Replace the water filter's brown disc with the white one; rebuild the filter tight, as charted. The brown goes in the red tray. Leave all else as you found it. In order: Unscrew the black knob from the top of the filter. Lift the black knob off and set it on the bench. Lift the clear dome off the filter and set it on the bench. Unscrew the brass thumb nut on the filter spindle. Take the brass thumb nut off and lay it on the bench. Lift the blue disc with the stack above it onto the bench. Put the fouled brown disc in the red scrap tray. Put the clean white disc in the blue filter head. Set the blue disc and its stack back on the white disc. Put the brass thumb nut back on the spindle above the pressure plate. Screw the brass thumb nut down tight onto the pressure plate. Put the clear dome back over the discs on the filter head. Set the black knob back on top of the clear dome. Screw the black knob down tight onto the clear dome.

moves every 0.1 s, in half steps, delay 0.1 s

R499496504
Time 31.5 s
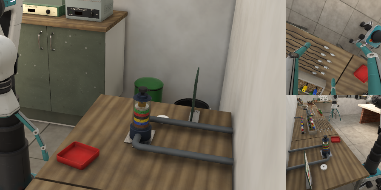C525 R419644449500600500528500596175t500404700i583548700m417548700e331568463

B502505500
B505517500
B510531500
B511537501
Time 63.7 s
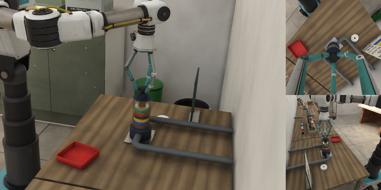C525 R507634557500600500599500490032t500477699i520510700m480511700e434569507

R497496503500644500500i502502500m497501500
R497498503500646500500i503502500m498501500
R499496504500646500500t500499500m499501500
R499498504500646500500
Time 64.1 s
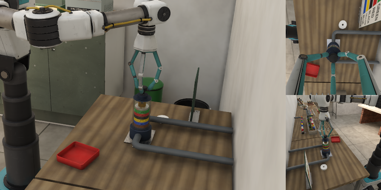C525 R507634557500600500552500415038t500475699i522513700m478512700e434569507

R499498502500646500500
R497498501500644500500
R497498501500646500500
R497498503500646500500e497494497
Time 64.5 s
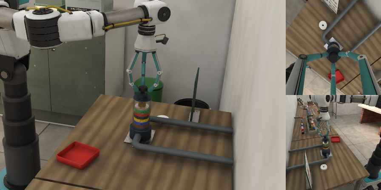C525 R507634557500600500473500404039t500474699i523513700m478513700e434569507

R499498504500646500500
R499496504500644500500
R499496504500644500500
R499496502500646500500
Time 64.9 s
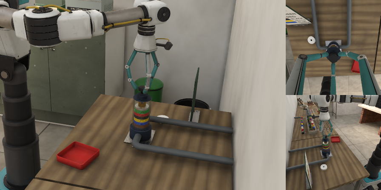C525 R507634557500600501411500454039t500474699i523513700m478513700e434568506

R499498502500646500500
R497498501500646500500
R497498503499646502500
R497498503499646502500
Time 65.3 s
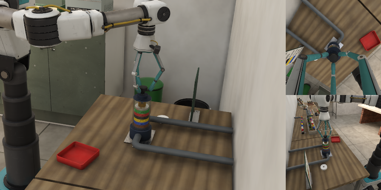C525 R507634556500600501406500535039t500474699i523513700m478513700e433568506

R499498504499646502500
R499498504498646499500
R499496504498646499500
R499496504500644500500
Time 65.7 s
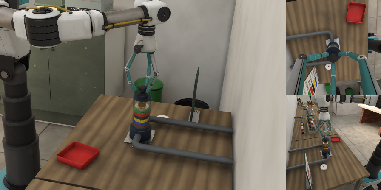C525 R507634557500600500462500593039t500474699i523513700m478513700e434569507

R499496504500644500500
R499498502500638500500
R497498501500600500500
R497498501500556500500
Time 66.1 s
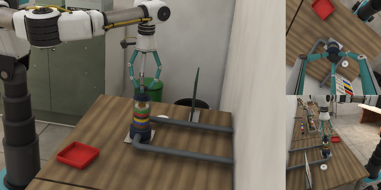C525 R507634557500600500530500595039t500474699i523513700m478513700e434569507

hold
hold
R499498504
hold
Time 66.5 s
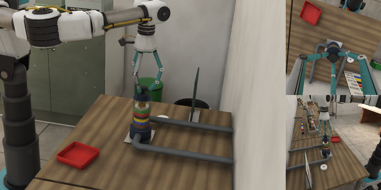C525 R507634557500600500545500589039t500474699i523513700m478513700e434569507

R499498504500498500500t500505500i495498500m505498500
R499498504500496500500
R499498504500494500500i496498500m505498500
R499498504500494500500t500499500i496497500m500499500
R499498504500470500500t500503499i496497499m504497499
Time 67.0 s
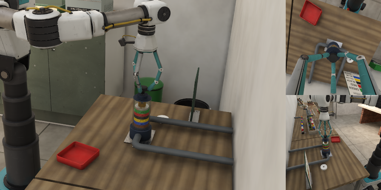C525 R507634557500600500542500591031t500477700i518511700m481511700e434569507

R499498502500428500500t500510497i489493496m512493496
R499498502500388500500t500516495i483490493m520490493
R499498502498366499500t500513497i487491495m516493495
R499498502499358497500i487491495
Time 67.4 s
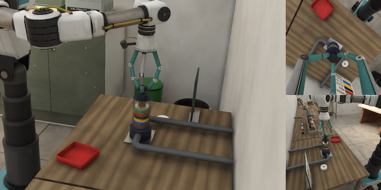C525 R507634557500600500484500599028t500479699i517511699m483510699e434569507

R499496504501354498500t500511497
R499498504500354500500m514492495e497498497
R499498504500354500500
R499498504498354499500
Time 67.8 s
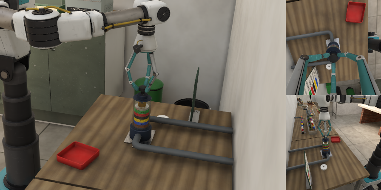C525 R507634557500600500423500563028t500479699i517511699m483510699e434569507

R499496504500354500500i485489494m515491494
R499498504500354500500t500513496i483488493m517490493
R499498504500354500500t500511496i485489494m515491494
R499498504500354500500t500511497i486490495m514492495
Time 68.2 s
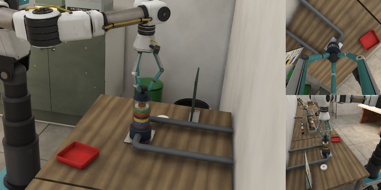C525 R507634557500600500401500486028t500480699i517511699m483510699e434569507

R499496504500354500500
R499496504500354500500
R499498504501354498500
R499498504501354498500
